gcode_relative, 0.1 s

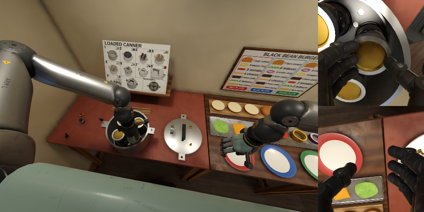R 355 -296 1008, 1 1 -100, 6 100 1, 45, tips 0 -30 145, 23 32 147, 0 32 147, -23 33 147. L 377 195 953, 2 1 -100, -92 -40 -2, 36, tips 0 28 145, 23 -26 146, 0 -26 146, -23 -26 146. Base. Camera 128 11 1595, 59 10 -80, 16 -99 0

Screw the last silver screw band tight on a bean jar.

T1 G91 G1 X0.0 Y0.0 Z0.0 A0.0 B0.0 C0.0 S45.3
T2 G91 G1 X0.3 Y-0.6 Z0.1 A0.0 B-0.1 C9.1 S38.1
T2 M100 (index) 0.0 -1.1 -0.2
